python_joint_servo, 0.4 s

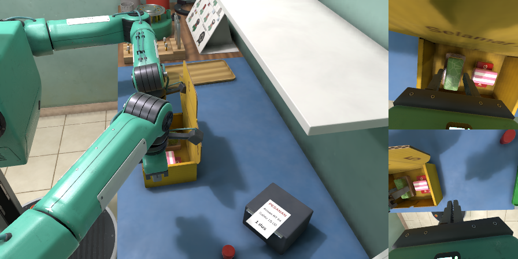R joints 114 68 -103 123 -73 84 -126, 464 -291 138, 2 16 -99, 1 -99 -16, 3. L joints 88 12 -88 104 81 -92 90, 506 -56 53, 14 0 -99, -2 -100 0, 50. Torso joints 498. Base. Camera 448 -800 706, 16 74 -65, 98 -20 1
right.servo_j([1.983, 1.186, -1.790, 2.153, -1.283, 1.474, -2.194])
right.gripper.move(0.003)
left.servo_j([1.542, 0.213, -1.532, 1.817, 1.411, -1.613, 1.577])
left.gripper.move(0.050)
torso.move(0.498)
base.move(0.000, 0.000, 0.000)

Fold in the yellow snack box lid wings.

right.servo_j([1.983, 1.144, -1.769, 2.160, -1.402, 1.410, -2.342])
right.gripper.move(0.069)
left.servo_j([1.627, 0.300, -1.452, 1.902, 1.463, -1.651, 1.462])
left.gripper.move(0.070)
torso.move(0.504)
